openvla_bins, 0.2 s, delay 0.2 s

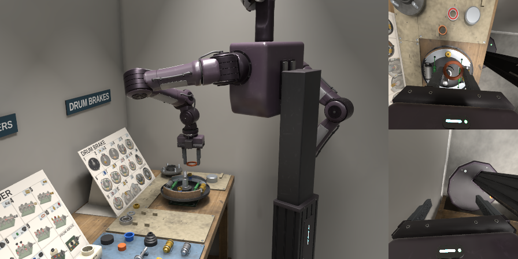R 462 390 1639, 3 97 24, 3 24 -97, 110. L -10 141 1497, 4 95 32, 97 4 -25, 49. Base. Camera 1502, -2 -97 -24

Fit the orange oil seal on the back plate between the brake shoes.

128 128 128 128 128 128 255 122 140 122 128 128 128 92 128 128 128
